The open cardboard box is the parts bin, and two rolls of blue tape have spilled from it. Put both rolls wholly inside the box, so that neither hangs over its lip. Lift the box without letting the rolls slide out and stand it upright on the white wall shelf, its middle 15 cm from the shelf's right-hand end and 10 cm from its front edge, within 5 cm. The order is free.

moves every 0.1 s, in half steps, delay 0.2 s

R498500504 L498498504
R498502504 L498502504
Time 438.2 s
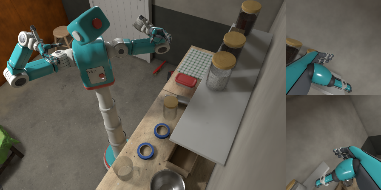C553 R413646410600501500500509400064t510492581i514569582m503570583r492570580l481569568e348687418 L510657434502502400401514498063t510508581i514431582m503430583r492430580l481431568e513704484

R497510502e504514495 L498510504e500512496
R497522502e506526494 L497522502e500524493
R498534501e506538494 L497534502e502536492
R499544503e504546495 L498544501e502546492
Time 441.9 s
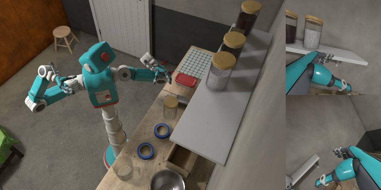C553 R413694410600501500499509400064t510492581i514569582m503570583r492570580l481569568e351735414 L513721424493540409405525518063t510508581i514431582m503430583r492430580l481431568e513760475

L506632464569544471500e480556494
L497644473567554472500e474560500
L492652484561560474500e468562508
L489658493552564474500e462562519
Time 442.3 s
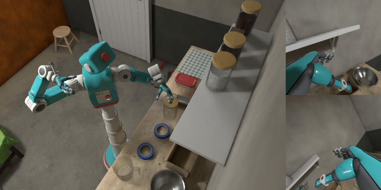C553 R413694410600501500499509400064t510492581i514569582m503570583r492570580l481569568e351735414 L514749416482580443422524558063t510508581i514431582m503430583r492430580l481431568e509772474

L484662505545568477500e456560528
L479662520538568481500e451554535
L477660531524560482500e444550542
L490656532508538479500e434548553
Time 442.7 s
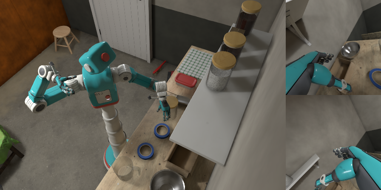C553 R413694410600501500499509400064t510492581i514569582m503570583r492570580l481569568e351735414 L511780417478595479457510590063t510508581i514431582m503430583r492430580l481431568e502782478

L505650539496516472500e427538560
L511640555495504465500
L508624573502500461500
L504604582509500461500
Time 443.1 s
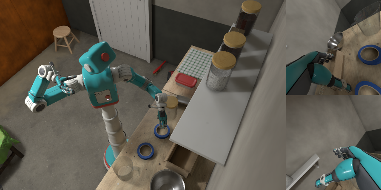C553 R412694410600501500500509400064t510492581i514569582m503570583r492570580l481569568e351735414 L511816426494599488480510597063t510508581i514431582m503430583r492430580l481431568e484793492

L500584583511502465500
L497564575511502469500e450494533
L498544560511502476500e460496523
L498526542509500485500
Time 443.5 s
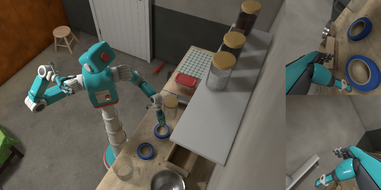C553 R412694410600501500500509400064t510492581i514569582m503570583r492570580l481569568e351735414 L512834441517598494483509598063t510508581i514431582m503430583r492430580l481431568e474793501

L499512522505500492500
L500504507
hold
hold
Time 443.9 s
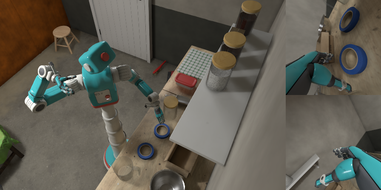C553 R412694410600501500499509400064t510492581i514569582m503570583r492570580l481569568e351735414 L512839449526596499484505599063t510508581i514431582m503430583r492430580l481431568e468792505

L498498501
L498500501t500495501i500504501m500506500r500506500l500504502
L499508503t500488501i500512501m500512500r500512500l500509504
L501516502t500487500i500513500m500512500r500512500
L502524499t500489500i500510500m500512500r500512500l500507503
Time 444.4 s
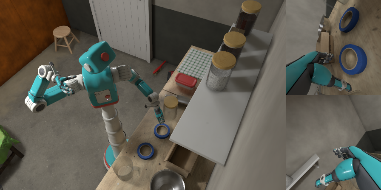C553 R412694410600501500499509400064t510492581i514569582m503570583r492570580l481569568e351735414 L512840449526596499484505599058t510503582i514435583m503435583r492435580l481435570e468792505

L502530499t500497500i500502500m500505500r500505500l500507501
L503532501t500498500i500501500m500501500r500504500
L501532502t501487498i500507499m500502499
L501534502t500497500i500503500m500502500
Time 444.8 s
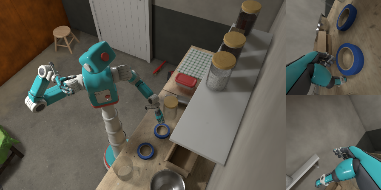C553 R412694410600501500499509400064t510492581i514569582m503570583r492570580l481569568e351735414 L512845448526596499484505599039t510494582i514444583m503446583r492445580l481444572e469793503

L501534502t501487498i500507499m500506499
L503536501t499504500i500499500m500501500
L501540502
L501538502t499507501
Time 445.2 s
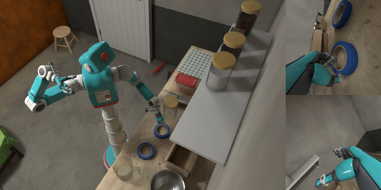C553 R412694410600501500499509400064t510492581i514569582m503570583r492570580l481569568e351735414 L513852448526596499484505599026t511485582i514450583m503449582r492446580l481446572e471794501

L499530503
L499516503
L499506503
hold
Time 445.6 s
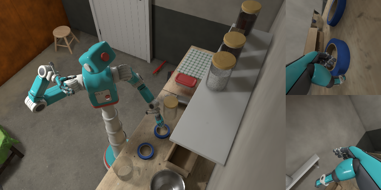C553 R412694410600501500499509400064t510492581i514569582m503570583r492570580l481569568e351735414 L513859448526596499484505599033t510491582i514448583m503448582r492446580l481446572e474794498

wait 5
L499498503
hold
hold
hold
L499502503t500495500i500505500m500504500r500505500l500506500
L499506503
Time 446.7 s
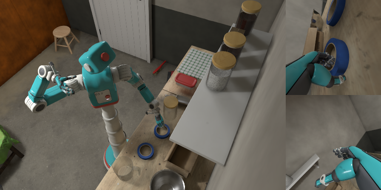C553 R412694410600501500499509400064t510492581i514569582m503570583r492570580l481569568e351735414 L513859448526596499484505599033t510491582i514448583m503448582r492446580l481446572e474794498

Lt500494500i500505500m500504500r500505500
Lt500495499i500505500m500504500r500505500l501505500
Lt500495499i500504500m500504500r500505500l501506500
Lt500495500i500504500m500504500r500505500
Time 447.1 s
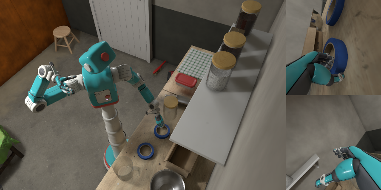C553 R412694410600501500499509400064t510492581i514569582m503570583r492570580l481569568e351735414 L513860449526597499484505599024t510486582i514453583m503452582r492452580l481451572e475794498

Li500505500m500504500r500505500l500505500
Lt500497500m500504500l500505500
Lt500502500m500504500r500500499
Li500499500m500504501
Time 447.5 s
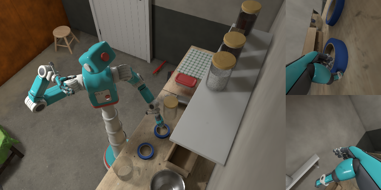C553 R412694410600501500499509400064t510492581i514569582m503570583r492570580l481569568e351735414 L513860449526596499484505599016t510482582i514457583m503456582r492456581l482458572e475794498

Lt500498500i500501500r500501500l500502500
L500496500t502484496i500507498m500501499r500501500
L503472493t503475490i499513495m500504497r500502500
L508442486501502502500m500505496r500503499
L516418473504502502500t502477490i499515494m500509496r500504499l500502500
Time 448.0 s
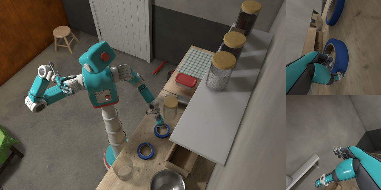C553 R412694410600501500499509400064t510492581i514569582m503570583r492570580l481569568e351735414 L513860448526596499484505599014t510483582i514459583m503459584r492457580l482462572e475794498

L524404459t502479491i500516494r501505498
L533402444502502503500t502477489i501518492m501510495e527506471
L539406433503502505500t502474486i502519491m501510495r501504499e547504454
L542410427505502504500t501472485i502520491
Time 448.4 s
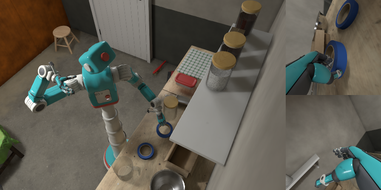C553 R412694410600501500499509400064t510492581i514569582m503570583r492570580l481569568e351735414 L516845443525597501485503599011t511479582i511458583m502459583r492458580l482463572e474794498

L543412426504504502500t500472485i500519491
L542412427502504503500
L542414427503502505500
L545426420503502505500
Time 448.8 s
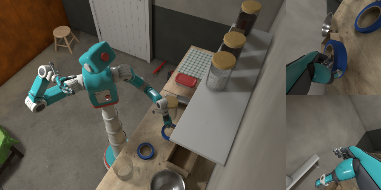C553 R413694410600501500499509400064t510492581i514569582m503570583r492570580l481569568e351735414 L525826427522597503487500599011t512480582i513459583m503459582r492459580l482464572e486794487

L549440415503504505500
L549464413
L549484415501502502500
L538496429501502502500t499471485i498518492m501509496r500504498
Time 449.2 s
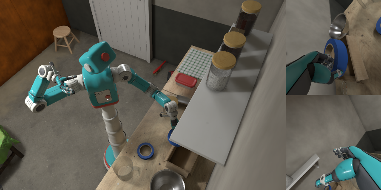C553 R413694410600501500499509400064t510492581i514569582m503570583r492570580l481569568e351735414 L534811410518598506489496599011t512480582i515460583m503459582r492458580l482464572e499785469

L528502447
L517502463
L506500482
hold
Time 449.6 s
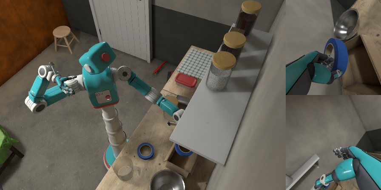C553 R413694410600501500499509400064t510492581i514569582m503570583r492570580l481569568e351735415 L544810395517598507490494599011t510480582i515460583m504459582r492457580l482464572e502773449

L496498505500500500500
hold
hold
hold
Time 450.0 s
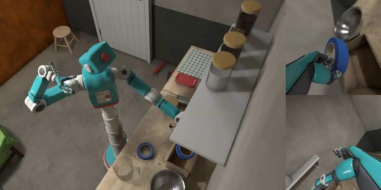C553 R412694410600501500499509400064t510492581i514569582m503570583r492570580l481569568e351734415 L545810392517598507491495599011t509480582i515460583m504459583r493457580l482464572e501767444

L493496504
R497500502 L493498504t503471484i498516492m499509496
R497506502e502510496 L496506505e498506497
R498518504e504522495 L496516505e499518494
